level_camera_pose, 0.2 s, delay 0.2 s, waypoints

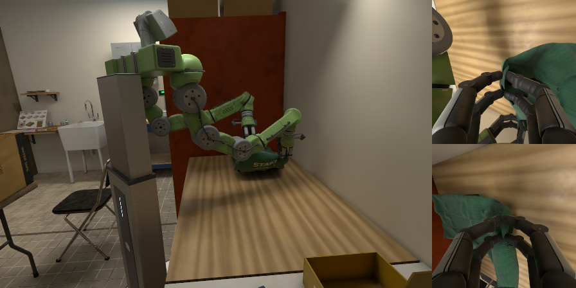R 351 381 1177, -2 90 44, 4 44 -90, 0, tips 19 -9 145, 18 6 144, -18 7 144, -18 -9 145. L 164 307 1146, 2 90 -44, -4 44 90, 1, tips 18 8 144, 18 -9 145, -18 -7 144, -18 7 144. Base. Camera 533, -1 25 97, 100 5 0
R588595544498590544504544410000t500500500i500500500m500500500r500500500 L541577537502590456496544590001t500500500i500500500m500500500r500500500 B500500500

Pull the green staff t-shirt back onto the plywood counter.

R588607540498590543504543410000t500519490i500474485m500471483r500531481 L541589532502589455496545589000t500481489i500530482m500527484r500472483
